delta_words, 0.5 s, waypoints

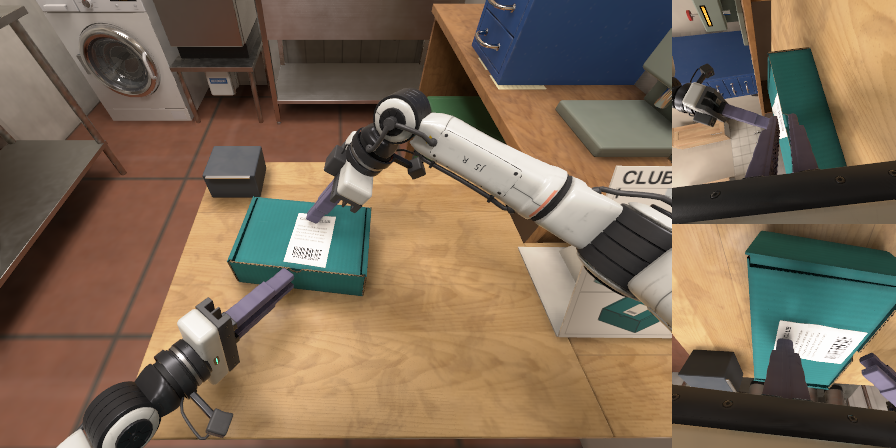R -41 451 379, -50 86 6, -13 0 -99, 0. L -87 461 241, 60 21 78, -12 98 -17, 14. Base. Head 0 52. Camera 547, 0 78 62, 100 0 0

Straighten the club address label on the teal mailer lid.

R down 4 near 22 tipaway 0 L right 2 down 19 away 12 tipnear 2 tipleft 2 B500500500 E500500
